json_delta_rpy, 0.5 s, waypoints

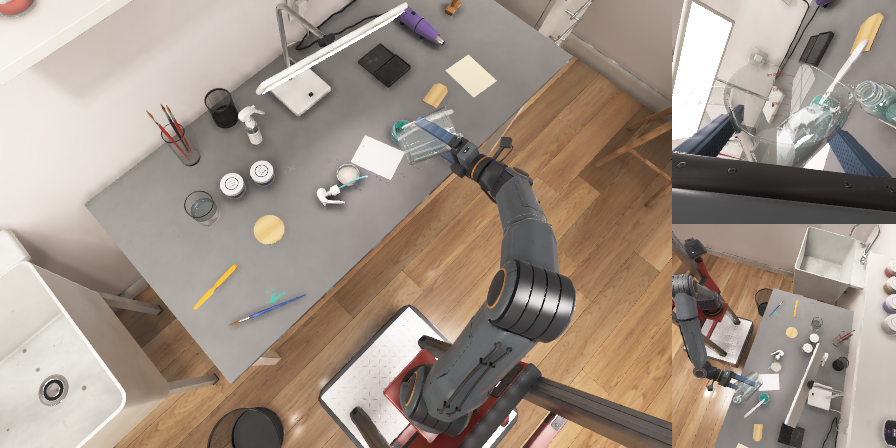R 582 -479 913, 95 -5 -32, -32 -30 -90, 120. Camera 322 107 1906, 24 -22 -95, -69 -72 -1

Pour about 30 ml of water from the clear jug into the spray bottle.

{"arm": {"position": {"x": -0.6, "y": -0.3, "z": 2.9}, "rotation": {"roll": 1.9, "pitch": -1.0, "yaw": 0.0}, "grip": 0.89}}
